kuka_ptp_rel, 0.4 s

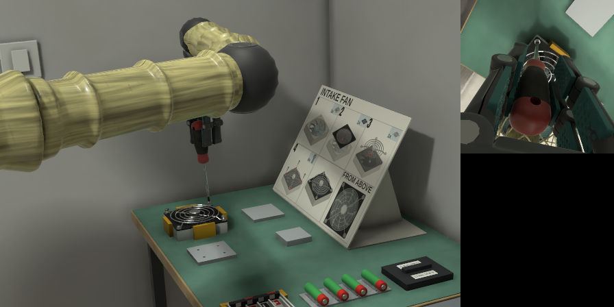R joints 89 2 92 70 -92 -91 -116, 804 227 201, 0 1 -100, 8 -100 -1, 31. Torso joints 681. Base. Camera -109 -1119 631, 57 78 -28, 80 -60 -6

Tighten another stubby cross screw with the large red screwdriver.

PTP_REL {A1 -0.42, A2 0.54, A3 0.21, A4 0.67, A5 -0.46, A6 0.06, A7 36.74}
GRIP(0.0)
SET_torso({t1 3.0})
